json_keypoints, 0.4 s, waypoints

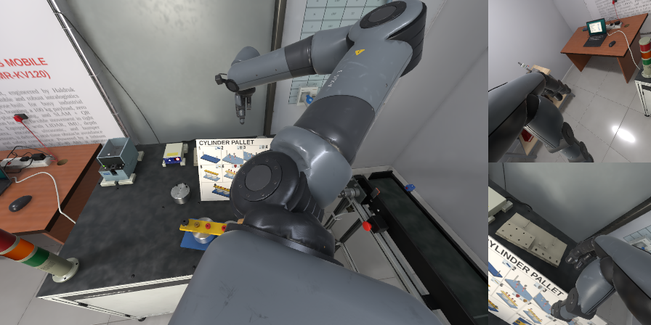R 323 -679 382, -11 22 -97, 41 -88 -24, 70, tips 17 4 123, 27 90 124, 6 90 124, -13 40 67. L 429 391 650, 0 0 -100, -100 0 0, 96, tips 17 13 122, 29 -106 123, 6 -107 125, -18 -107 121. Base. Head -69 45. Camera 80 -76 781, 25 -65 -71, -93 -36 0
{"right": {"points": [336.0, -704.7, 498.6, 304.1, -639.4, 393.2, 341.0, -718.1, 371.3], "thumb": [17.0, 3.7, 123.1], "index": [27.5, 89.7, 124.4], "middle": [5.6, 89.8, 124.4], "ring": [-13.1, 40.3, 66.8]}, "left": {"points": [429.5, 391.0, 770.4, 371.4, 391.1, 650.5, 487.4, 391.1, 650.4], "thumb": [16.9, 12.7, 121.9], "index": [29.1, -106.0, 123.5], "middle": [5.6, -106.9, 124.6], "ring": [-18.0, -107.0, 121.0]}, "base": [0.0, 0.0, 0.000], "head": [-1.204, 0.793]}

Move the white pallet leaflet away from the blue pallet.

{"right": {"points": [320.8, -674.0, 530.4, 288.4, -608.1, 425.4, 325.4, -686.8, 403.0], "thumb": [17.1, 3.7, 123.1], "index": [27.5, 90.3, 124.3], "middle": [5.6, 90.0, 124.4], "ring": [-13.2, 40.2, 66.6]}, "left": {"points": [429.1, 391.5, 770.4, 371.0, 391.4, 650.4, 487.0, 391.4, 650.4]}, "head": [-1.202, 0.794]}
